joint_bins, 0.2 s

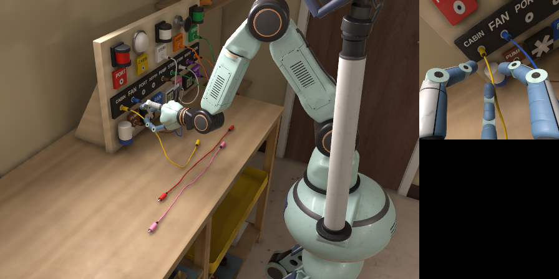R joints -15 25 131 28 -60 139, 572 58 185, 95 -15 -26, -30 -47 -83, 35, tips 0 -28 148, 21 12 147, -21 12 146. Torso joints 283. Base. Camera -103 1043 877, 34 -76 -56, -90 -44 4

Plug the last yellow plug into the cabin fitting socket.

116 112 138 168 138 123 47 128 128 128 127 127 128 129 127 128 128 128 128 128
